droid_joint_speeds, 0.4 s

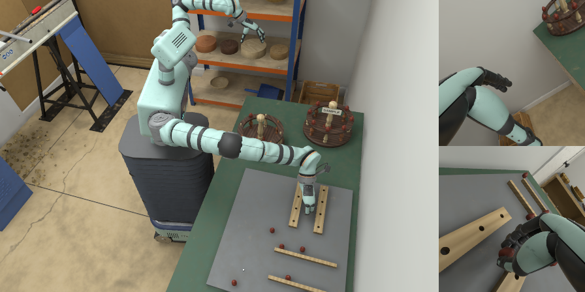R joints 108 52 -124 58 121 -93 144, 633 -419 919, 0 -1 -100, -1 -100 1, 11, tips 12 27 104, 20 50 105, 5 51 105. L joints 62 127 -30 123 132 -74 52, 401 370 1147, 0 0 -100, -100 0 0, 81, tips 13 10 103, 18 -89 104, 3 -90 105. Torso joints 206. Base. Camera 452 -1070 2014, -12 65 -75, 99 10 -8

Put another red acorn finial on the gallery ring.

[0.01, 0.00, 0.00, 0.00, 0.01, -0.01, 0.00, 1.00, -0.001, -0.002, 0.002, 0.000, 0.000, 0.000, 0.000, 0.000, 0.000, 0.00, 0.00, 0.00, 0.00, 0.00, 0.00, 0.00, 0.00, 0.000, 0.000, 0.000, 0.000, 0.000, 0.000, 0.000, 0.000, 0.000, 0.000, 0.000, 0.000, 0.000]
